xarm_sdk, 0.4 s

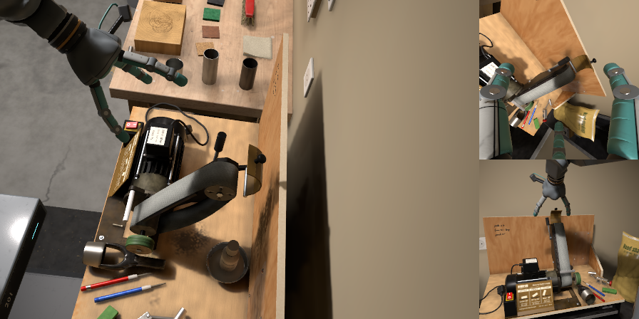R 475 217 446, 74 -6 -67, 26 -89 37, 142, tips 0 -83 147, 72 41 146, -71 41 146. Camera 604 -269 1015, 6 55 -83, 99 8 12
arm.set_servo_cartesian([474.6, 216.8, 445.7, 151.2, -39.7, 35.8])
arm.set_gripper_position(850)
arm.move_thumb(0.0, -82.9, 146.6)
arm.move_index(71.6, 41.2, 146.2)
arm.move_middle(-71.1, 40.7, 146.3)

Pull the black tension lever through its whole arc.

arm.set_servo_cartesian([472.4, 217.0, 446.3, 150.6, -39.9, 36.5])
arm.move_thumb(0.0, -81.9, 146.5)
arm.move_index(71.4, 41.2, 146.3)
arm.move_middle(-71.2, 40.6, 146.2)
